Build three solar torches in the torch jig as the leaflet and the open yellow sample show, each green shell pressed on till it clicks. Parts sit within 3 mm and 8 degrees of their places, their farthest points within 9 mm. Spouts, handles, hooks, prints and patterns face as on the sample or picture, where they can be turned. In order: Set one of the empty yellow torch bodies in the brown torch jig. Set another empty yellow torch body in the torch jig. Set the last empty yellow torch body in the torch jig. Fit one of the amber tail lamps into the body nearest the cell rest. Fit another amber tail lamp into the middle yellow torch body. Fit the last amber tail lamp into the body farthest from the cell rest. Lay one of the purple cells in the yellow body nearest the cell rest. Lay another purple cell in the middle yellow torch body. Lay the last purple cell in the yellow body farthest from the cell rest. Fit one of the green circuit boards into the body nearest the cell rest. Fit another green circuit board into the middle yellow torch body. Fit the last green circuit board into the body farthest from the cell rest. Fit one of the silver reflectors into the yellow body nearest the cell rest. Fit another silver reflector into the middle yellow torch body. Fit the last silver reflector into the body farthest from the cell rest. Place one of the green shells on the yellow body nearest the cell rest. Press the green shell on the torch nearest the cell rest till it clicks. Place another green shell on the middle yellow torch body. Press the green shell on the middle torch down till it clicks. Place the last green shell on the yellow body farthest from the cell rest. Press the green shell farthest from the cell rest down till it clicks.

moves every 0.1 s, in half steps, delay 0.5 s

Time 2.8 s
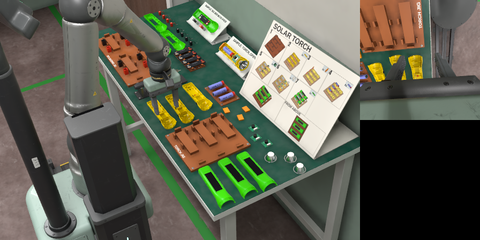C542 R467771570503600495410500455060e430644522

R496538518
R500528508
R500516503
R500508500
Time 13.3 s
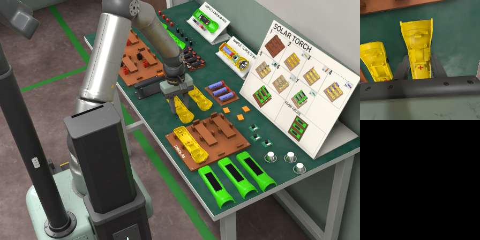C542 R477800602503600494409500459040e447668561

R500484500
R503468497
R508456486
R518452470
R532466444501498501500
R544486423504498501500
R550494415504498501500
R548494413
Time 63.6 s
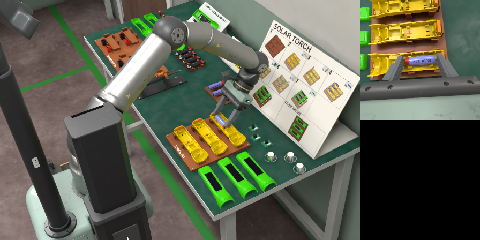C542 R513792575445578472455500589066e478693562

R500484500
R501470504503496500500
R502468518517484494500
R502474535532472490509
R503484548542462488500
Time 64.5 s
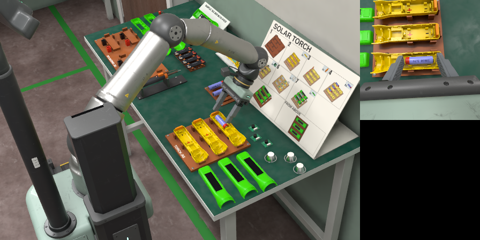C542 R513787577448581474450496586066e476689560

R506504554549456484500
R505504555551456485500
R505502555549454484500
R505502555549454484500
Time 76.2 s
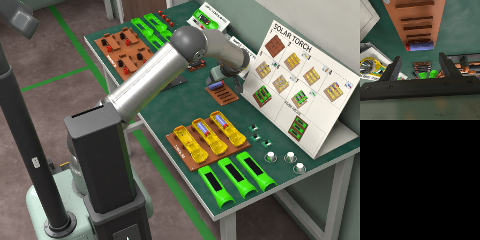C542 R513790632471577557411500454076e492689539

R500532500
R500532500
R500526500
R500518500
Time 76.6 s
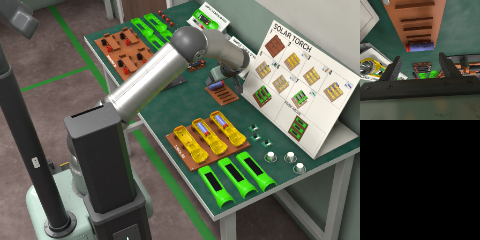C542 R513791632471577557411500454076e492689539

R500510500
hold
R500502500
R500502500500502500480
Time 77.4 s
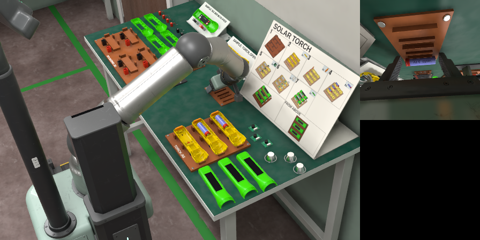C542 R513800632471577557411500455076e495695540

hold
R500486500
R499468499
R496446487493506501500
R488440472483514506500
R475454448470526510500
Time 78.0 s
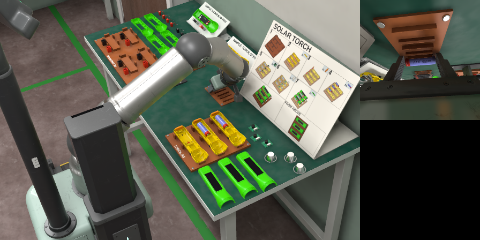C542 R513800632471577558410500456064e495695540

R467478425458538515500
R464490417454542516500
R462494416451542516500
R464496414451544516500
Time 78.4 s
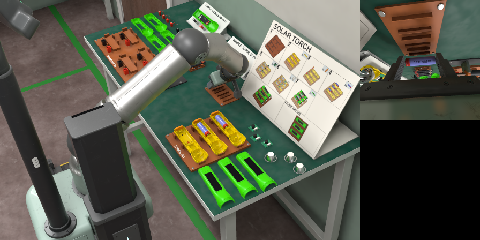C542 R513793630472578557410499457064e492689539

R462496416451544516500
R462496416451542516500
R462496416451542516500
R462496413451544516500
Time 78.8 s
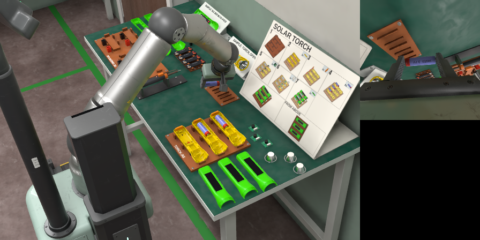C542 R506787616477589540403481485064e477673541

R462494413451544516500
R462494416452542518500
R462496416452542518500
R464498417452542518500
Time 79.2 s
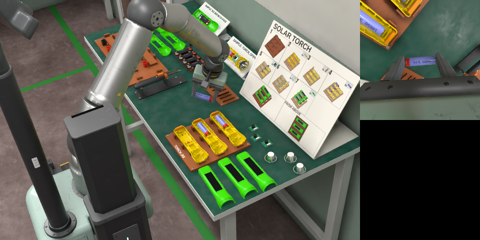C542 R498785597474596514408471526064e464666546

R467498423455538515500
R475500439466530512500
R481504459476520510500
R490510476486512506500
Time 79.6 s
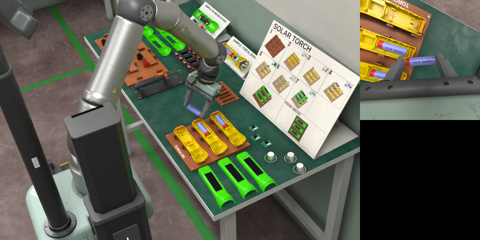C542 R489784578463592489426478564064e459665549

R496512490493504501500
R499510496
R500506500500500500500
R501502501
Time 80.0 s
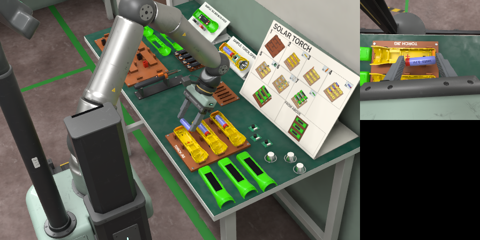C542 R482783562448582474450495586064e460667551

hold
hold
hold
R499510501
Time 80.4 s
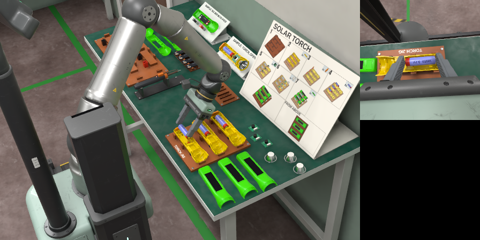C542 R481786559445578471454500589064e461669553

R499522501
R500526500
R500526500
R497522500
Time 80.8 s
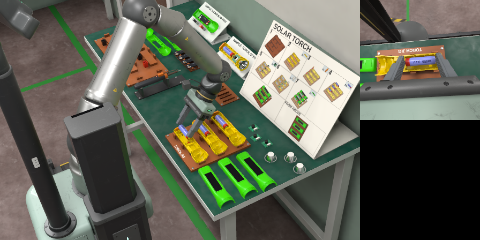C542 R481786559445578472455500589064e461669553

R497518500
R499516499
R497518497
hold
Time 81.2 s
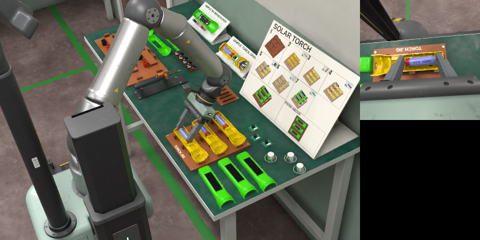C542 R481790559445578472455500589064e463672555

hold
hold
R499508499
R500502500
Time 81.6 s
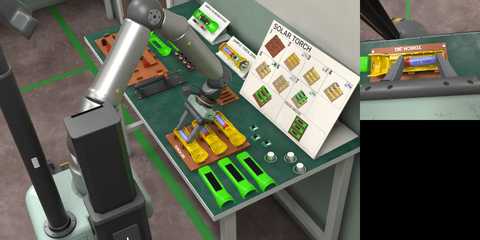C542 R481792559444578472455500589064e464673556

R500498500
R500496500
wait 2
R500498500
hold
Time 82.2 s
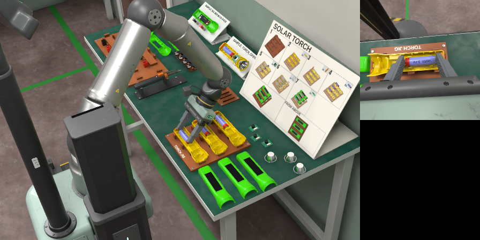C542 R481792559444578472455500589064e464673556

hold
R500502500
R500504500500500500510
R500504500500500500503
R501502501
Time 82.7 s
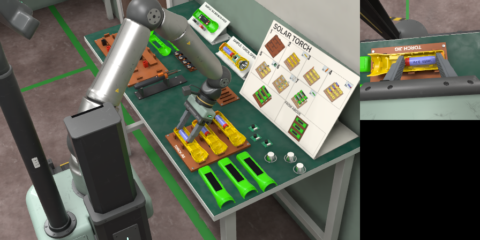C542 R481792559445578472455500589064e463673556

hold
hold
hold
hold
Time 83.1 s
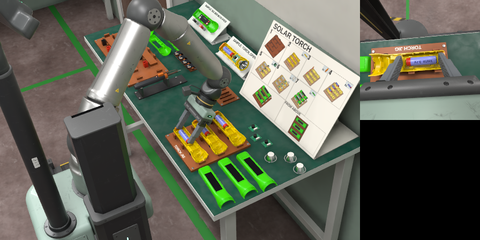C542 R481792559445578472454500589073e464673556

hold
R500486500
R503472500501498499500
R520468500507486499500
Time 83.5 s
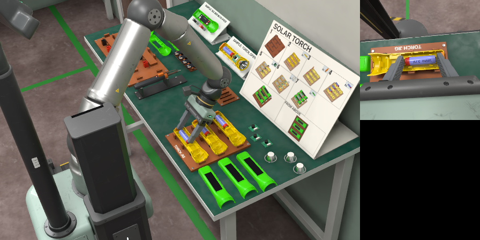C542 R481792559445578472455500589067e464673556

R540472502514470497460
R558486504520456494460
R571500505524446493460
R576506505525442491489
R576508505525442491500
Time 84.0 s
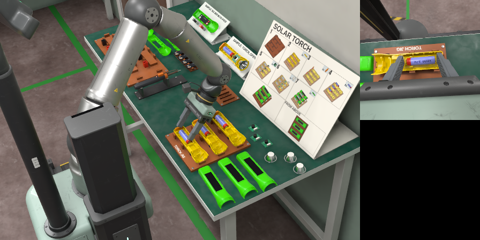C542 R482788559446579472453499588067e462671555

R578506503527442493500
R576508502527442493500
R576506505525442491500
R575506506525442491500
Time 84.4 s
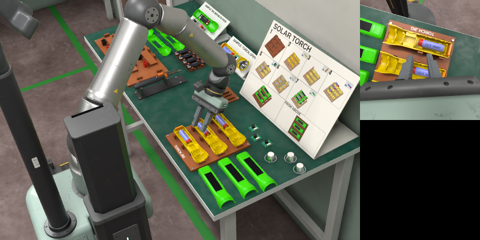C542 R495786560460586468425489565027e463669552

R576508505527442493500
R576508502528442491500
R575508503527444493500
R569506503524448493500
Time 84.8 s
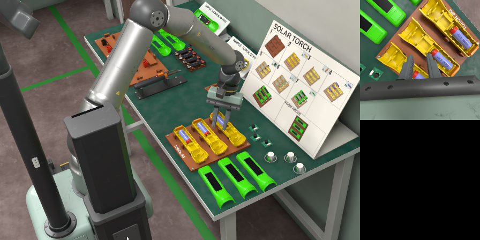C542 R512788561479594473404485523026e467669548

R555508504520458494500
R538510504514470494500
R521514501508484497500
R508514500504494499500
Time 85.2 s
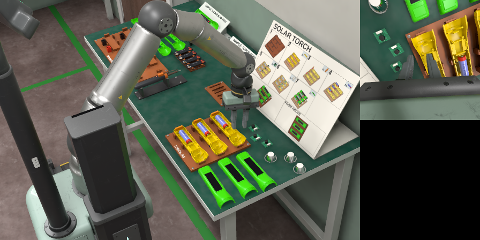C542 R529789562494599487403491476026e473669540

R503510500
R499506501500500500500
hold
R500500500
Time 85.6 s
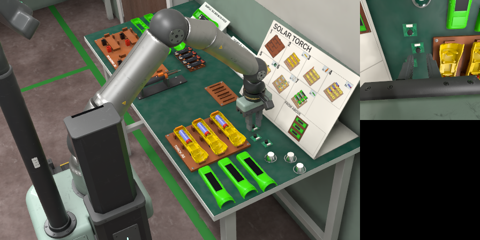C542 R540791562500600499414499449026e480671532

hold
hold
R500510500
R499522501
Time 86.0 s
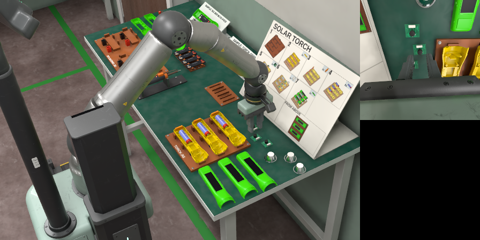C542 R541793562500600500415500448026e482673532

R499530501
R500528500
R500522500
R500516500
R500508500
R500504500
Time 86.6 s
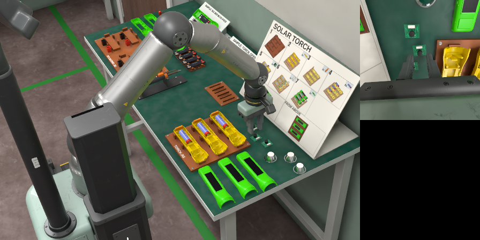C542 R541795563500600500414500448026e483674532

R500502500500498500483
hold
R500500500500500500500
hold
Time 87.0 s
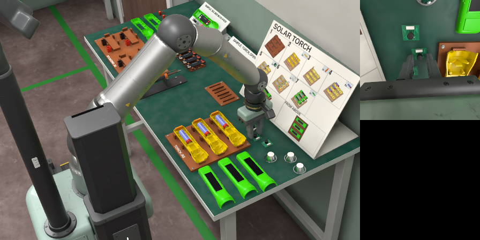C542 R541801563500600500414500448026e485677533

hold
hold
R500484500
R497466500
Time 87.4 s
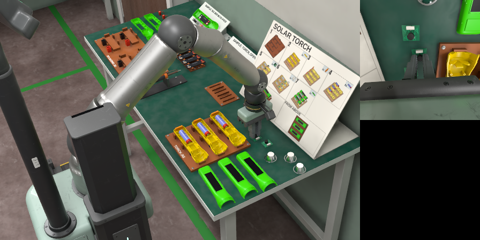C542 R541801563500600500415500448010e485677533

R479448502500502500500
R459440505500504500500
R435450506500508500500
R418470507500510500500
R427486507499508501500
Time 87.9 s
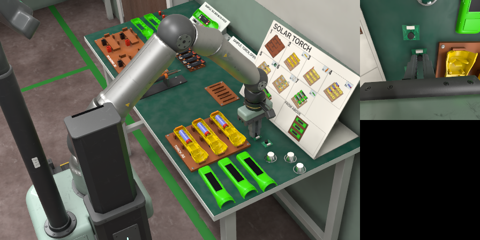C542 R541799563500600500415500448010e485676533

R449494503499504501500
R472506503500502500500
R487510502
R496510501
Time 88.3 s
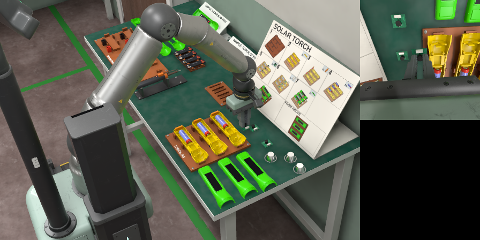C542 R530788564501600500413501452010e475666531

R499506499500500503500
hold
R500502500500500500500
hold
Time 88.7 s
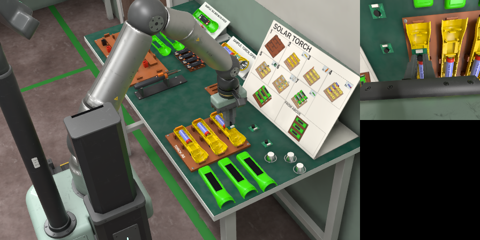C542 R520787565501600500411501454010e468661532

R500500500
R501500499
R500510500
R500520500
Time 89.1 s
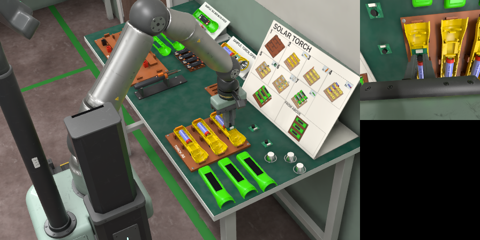C542 R519788564500600500411500454010e469662532

R501522501
R500518500
R500512500
hold
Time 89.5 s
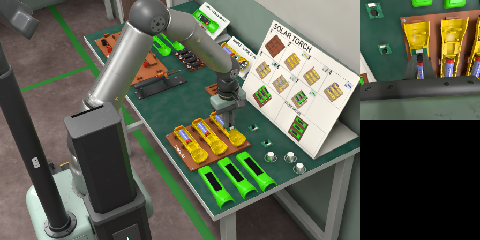C542 R519789564500600500411500454010e469662532

hold
hold
hold
hold
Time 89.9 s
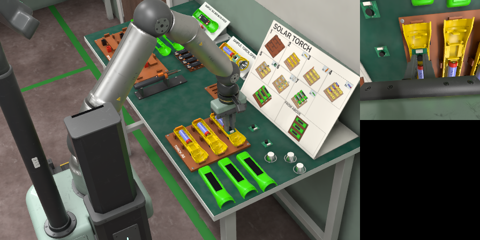C542 R519793564500600500411500454010e471664534

R500500500500500500507
hold
hold
hold
hold
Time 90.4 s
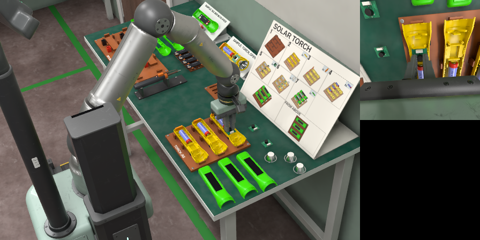C542 R519793564500600500411500454010e471664534

hold
R500486500
R503470503
R523468511500498500500
R546478522500498500508
R567498532500496500500
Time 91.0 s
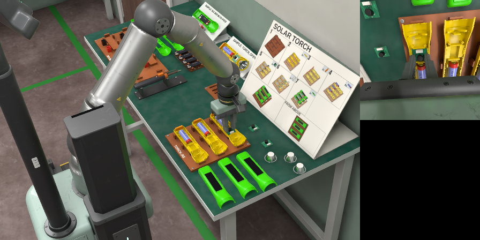C542 R519793564500600500411500454017e471664534

R578510537500494500500
R570516532
R548516522500498500500
R527516512
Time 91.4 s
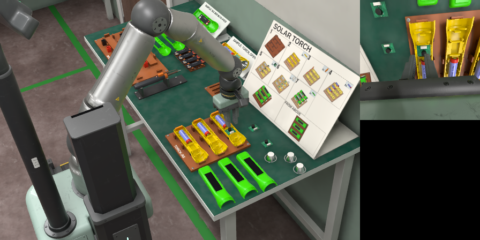C542 R525788567500600500411500454023e471664533

R514516505
R504512501
hold
R500502500
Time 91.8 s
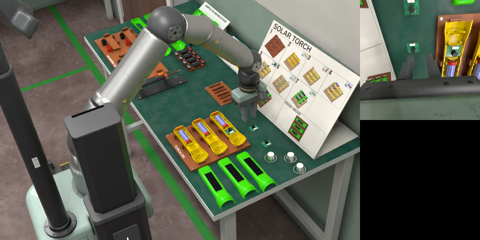C542 R538790573500600500413499451025e479672537

hold
hold
R500510500
R499522501
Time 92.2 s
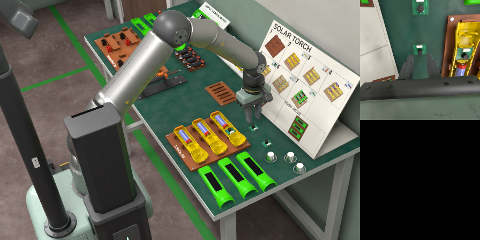C542 R541793575500600500413500451025e482676538

R499528501
R499530501
R500524500
R500516500
R500508500
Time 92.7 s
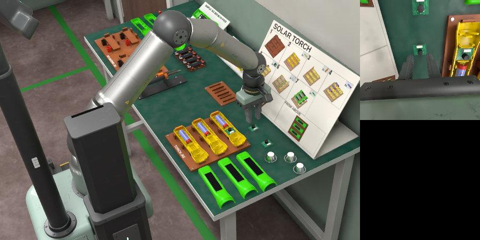C542 R541794575500600500413500451025e482676538

R500504500
hold
R500500500501498499483
hold
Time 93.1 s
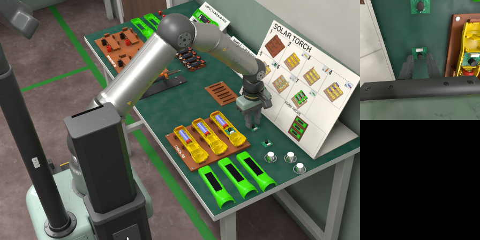C542 R540800575500600500413500451025e484680540

R500500500500500500500
hold
hold
hold
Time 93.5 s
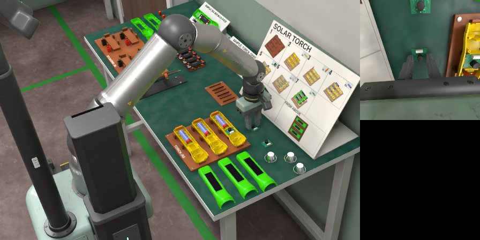C542 R540801575500600500413500451025e485680540

R500486500
R497468497
R484452493
R467444485500502500500
R443458472
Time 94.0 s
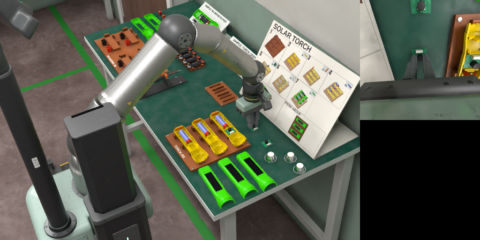C542 R540801575500600500413500450010e485680540

R422476460500504500500
R410486454
R410488454499502501500
R416490457499504501500
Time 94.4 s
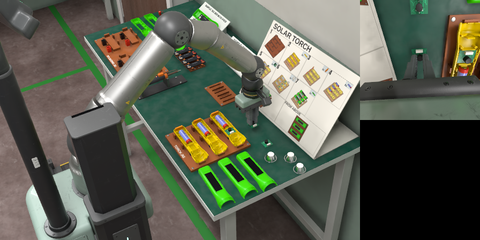C542 R539795574500600500413500450010e482676538

R423490461
R439496468
R459502479
R477508489499502501500
